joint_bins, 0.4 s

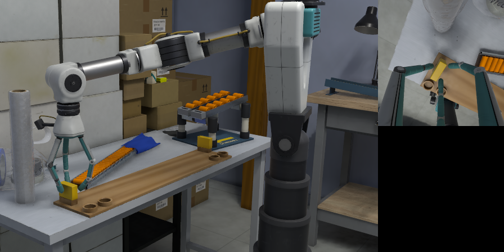R joints 76 -10 -89 46 -104 81 -18, 557 213 805, 1 1 -100, -26 -96 -1, 46, tips 0 -29 199, 25 14 199, -26 14 199. Torso joints 366. Base. Camera -218 1335 1307, 35 -91 -24, -93 -36 2

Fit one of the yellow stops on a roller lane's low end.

128 128 128 128 128 128 128 47 128 133 128 125 126 128 132 126 129 128 128 128 128
